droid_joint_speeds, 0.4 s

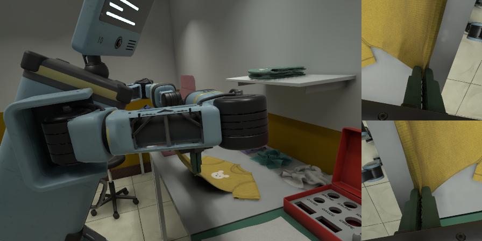R joints 120 28 -96 121 90 -85 4, 383 -73 119, -1 1 -100, 100 -1 -1, 4. L joints 122 46 -98 130 89 -84 -7, 382 171 119, 0 1 -100, -100 1 0, 4. Torso joints 395. Base. Camera 156 -747 466, 26 94 -24, 95 -29 -10

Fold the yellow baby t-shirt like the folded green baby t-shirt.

[0.28, 0.03, 0.17, -0.03, 0.36, -0.14, -0.06, 0.95, 0.24, -0.01, 0.22, -0.05, 0.37, -0.20, -0.04, 0.95, -0.008, 0.000, 0.000, 0.000]
